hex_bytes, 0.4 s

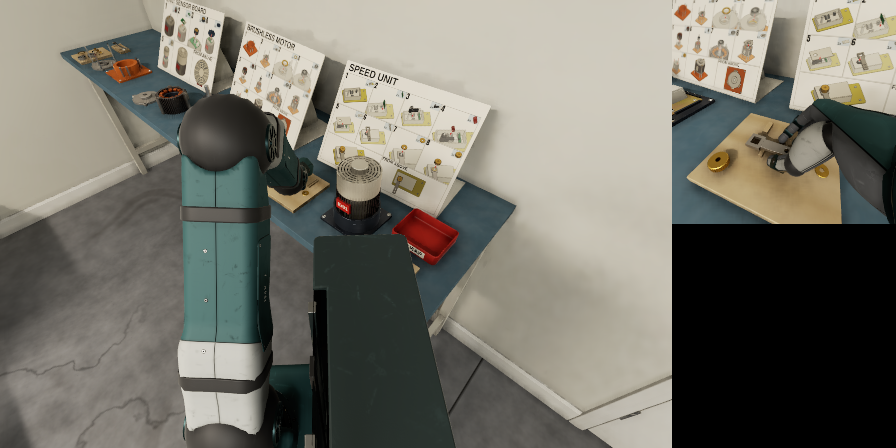R -133 612 730, -45 79 42, 66 -3 75, 14, tips 15 27 124, 15 67 126, 6 44 75. Base. Head -92 48. Camera 641, 0 74 67, 100 0 0

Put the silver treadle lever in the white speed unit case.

7F77F782F800800800F0D8098477FA8107AE800800800800800800800800800
